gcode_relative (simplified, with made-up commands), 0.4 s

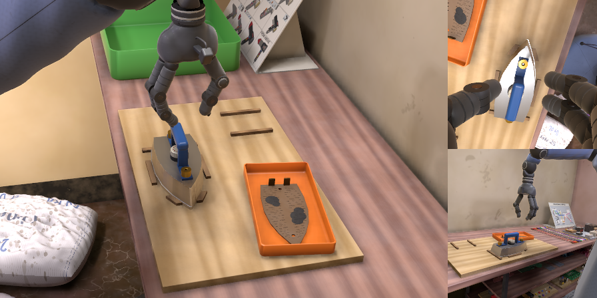R 592 -176 219, 0 1 -100, -100 -3 0, 49, tips 0 -37 177, 15 35 178, -15 36 178. Base. Camera 221 -1218 830, 34 78 -53, 93 -38 3

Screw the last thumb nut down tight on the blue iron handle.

M2
